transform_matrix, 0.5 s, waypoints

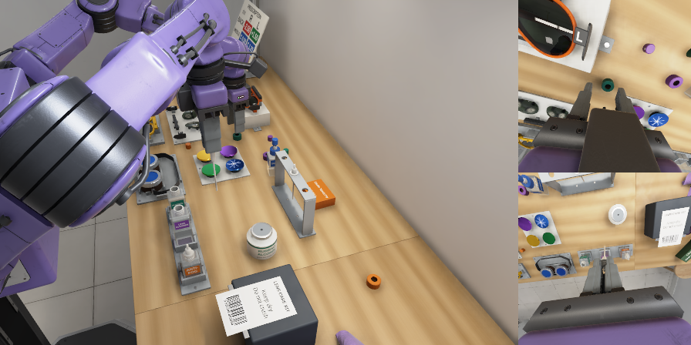R 422 -74 249, 1 0 -100, 0 -100 0, 10. L 575 302 46, 0 0 -100, 11 -99 0, 45. Base. Camera 308 -641 626, 27 74 -61, 94 -35 -1
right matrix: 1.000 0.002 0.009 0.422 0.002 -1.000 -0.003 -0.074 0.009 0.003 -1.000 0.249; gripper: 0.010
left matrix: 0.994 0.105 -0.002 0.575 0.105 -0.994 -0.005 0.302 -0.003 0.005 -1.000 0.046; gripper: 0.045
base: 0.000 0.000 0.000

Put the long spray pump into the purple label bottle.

right matrix: 1.000 0.001 0.013 0.348 0.001 -1.000 -0.002 -0.062 0.013 0.002 -1.000 0.234; gripper: 0.007
left matrix: 0.994 0.105 -0.001 0.575 0.105 -0.994 -0.004 0.302 -0.002 0.004 -1.000 0.047
